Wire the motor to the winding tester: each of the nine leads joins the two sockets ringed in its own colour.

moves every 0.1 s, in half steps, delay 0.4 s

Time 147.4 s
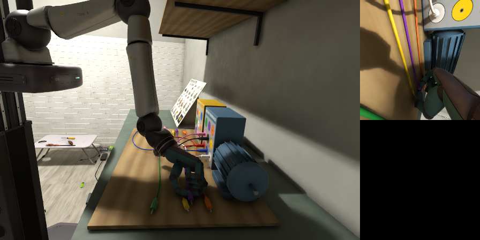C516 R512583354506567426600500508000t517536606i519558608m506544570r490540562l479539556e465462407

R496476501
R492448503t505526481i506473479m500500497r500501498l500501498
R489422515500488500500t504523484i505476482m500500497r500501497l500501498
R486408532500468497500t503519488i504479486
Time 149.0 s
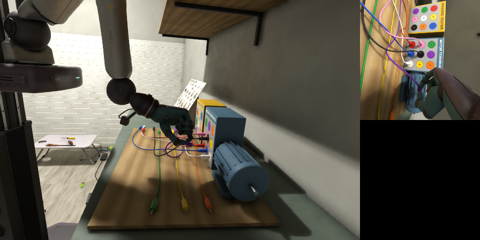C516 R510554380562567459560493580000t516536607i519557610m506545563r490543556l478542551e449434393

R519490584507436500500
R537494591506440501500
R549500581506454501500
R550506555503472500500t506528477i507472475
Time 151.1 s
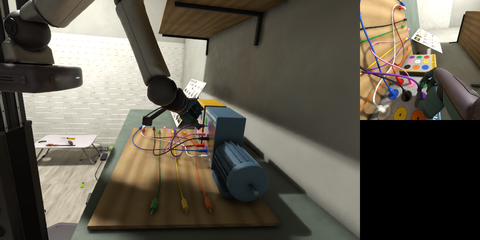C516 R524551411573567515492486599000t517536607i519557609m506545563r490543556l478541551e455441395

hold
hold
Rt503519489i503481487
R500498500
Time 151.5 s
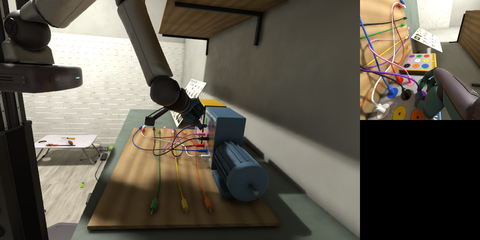C516 R525551411573567515492486599000t517536606i519557609m506545563r490543556l478541551e455441396

Rt504520487i504479485
R504498499t503516491i503483489m500500499
R510498500
R514500500
R517500500t503520488i504480486
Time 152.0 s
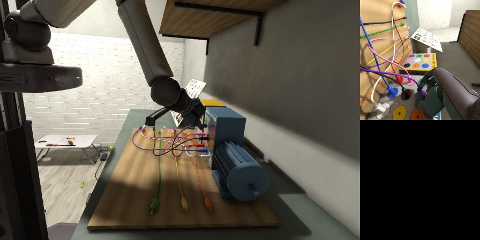C516 R526551411573567515492486599000t517535607i519557609m506545563r490543556l478541551e455441396

R519500499t503523485i505478483m500500501
R522500500t504525483i506476481
R517500500t504528480i506474478
Rt505530477i507472475
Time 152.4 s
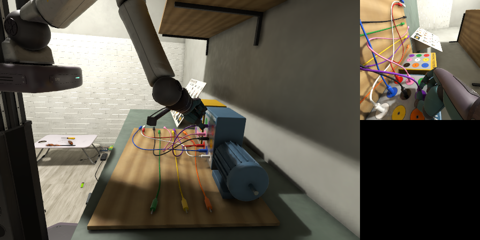C516 R527551411572567515492486599001t518535607i519557609m506545562r490543556l478541551e456442396

Ri507471475
hold
hold
R507500500t504527480i506473479
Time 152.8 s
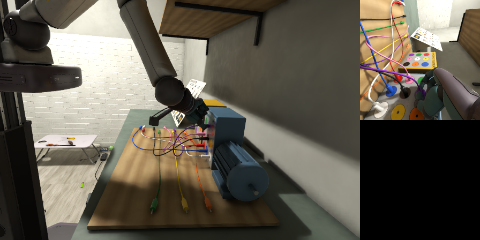C516 R528551411572567515492486599001t518535606i519557609m506545563r490543556l478542551e456443396

R500500500t501514492i502486492
R499498498t500499500i500499500
R497498500t500497500i499503500
R494494499t499495501i498505500
R491488497t500494500i499507499m500499504r500499502l500500501
R473478485t499496500i499505499m500500506r500498506l501498505
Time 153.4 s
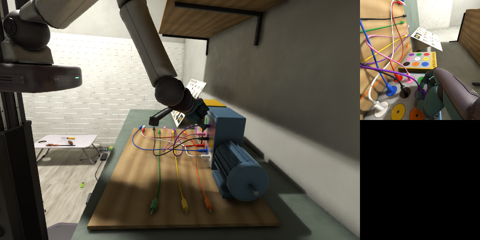C516 R528551411573567515492486599000t519536606i521558609m506545563r490543556l478542551e456442396

R458472468500504500500i499502500m500500506r500499504l501499504
R449480438498520501500i499500500m500500506r500497504l502497504
R451498415496538501500m500499505r500498504l501498503
R459512407496552501500m500499504
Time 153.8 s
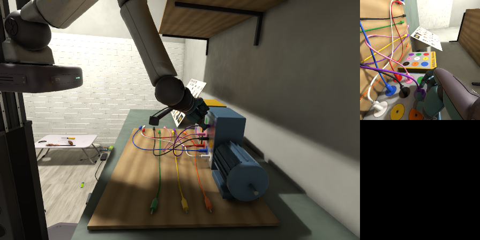C516 R527550410573567515492486599009t518530606i518564608m506544566r490542558l478541552e455441396

R467520411496558501500m500500502l500500502
R474524421496562501500m500500502r500500502
R477526428494562502500m500500501l500501501
R479526432492562503500r500501501l500501501
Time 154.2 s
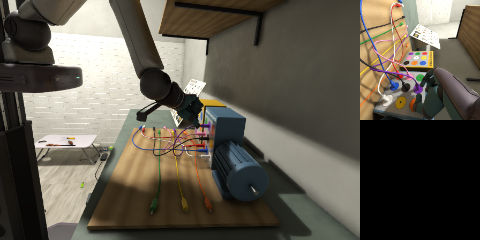C516 R520548399574567503507488599010t517530606i517565608m506544572r490539563l479538557e450435392

R481526435492562503500r500501501
R484526435494562502500l500500501
R484528435495562503500
R485530433495562503500
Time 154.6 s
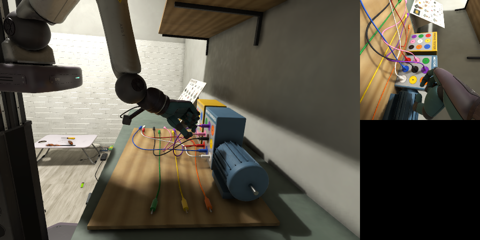C516 R515553382568568471547491588009t517530606i518565608m506543574r490539565l478539558e449434389

R485532433495562503500
R487536429495562503500l501500500
R487540426496562505500
R489552418496558505500
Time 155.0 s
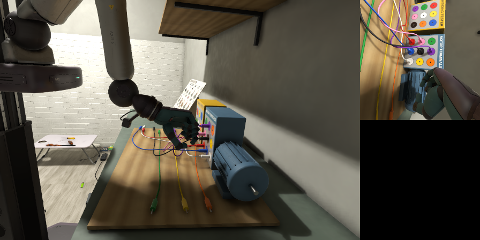C516 R512557371553568449573494568009t517530606i518565608m506543574r490540566l478539559e451437393

R491562414496552505500
R496560432497534502500
R502548457
R505528482
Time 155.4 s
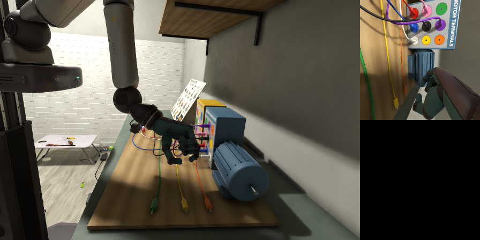C516 R508565355524568430595499532009t517530606i518565608m506543574r490540566l479539559e457443398

hold
hold
hold
hold
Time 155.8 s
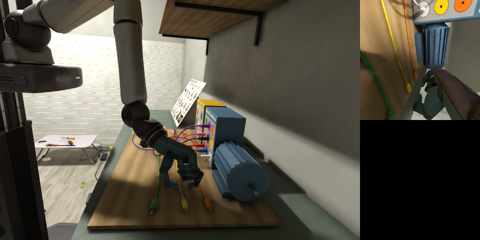C516 R507575345512567427599500517009t517530606i518565608m506543574r490540566l479539559e461453398

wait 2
R500518503500502500500
R501536504
R501542504500502500500
R501532502
R500520500
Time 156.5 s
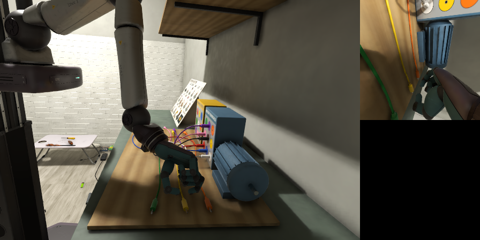C516 R508575345513567427599500517009t517530606i518565608m506543574r490540566l479539559e461454398

R497512500
R497506500
hold
Ri500499500
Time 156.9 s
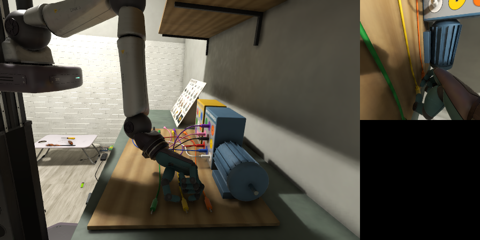C516 R508582346512567427599500516009t517530606i518565608m506543574r490540566l479539559e463460398

hold
Rt501500501
hold
Ri500499500
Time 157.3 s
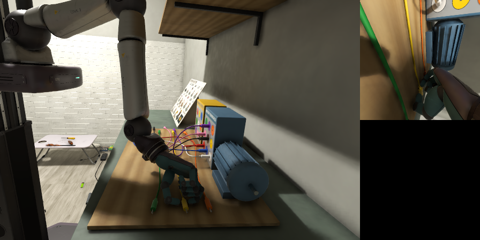C516 R508583346512567427599500516009t517530606i518565608m506543574r490540566l479539559e463461398

hold
hold
Rt501505500i501495500
hold
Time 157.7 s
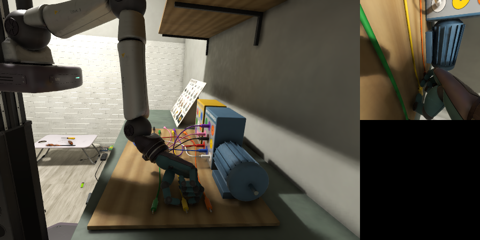C516 R508583346512567427599500516009t517530606i518564608m506543574r490540566l479539559e463461398

Ri501495500
Rt500502500i500495500
Ri501495500
Rt500497500i501494500
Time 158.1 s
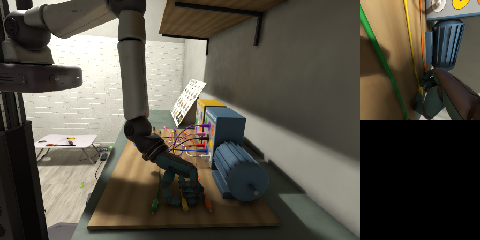C516 R508583346512567427599500516007t517531606i518563608m506543574r490540566l479539559e463461398

Rt500496500i501494499
Rt501504497i501494496
Rt502518491i503484489m500500497r500500497l500501498
Rt504528482i506477481l500500497
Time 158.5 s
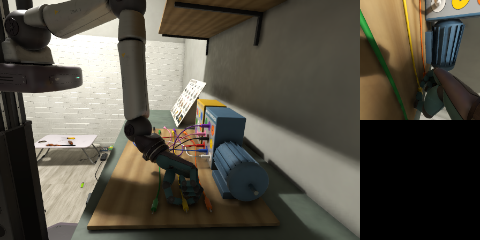C516 R509583346512567427599500516002t517534606i518559609m506543574r490540566l479539559e463461398

Rt504529480i506475479m500500497r500500497l501500497
Rt504529479i506474478m500500497r500500497l501501498
Rm500500497r500500497l501501498
Rm500500497l500500498
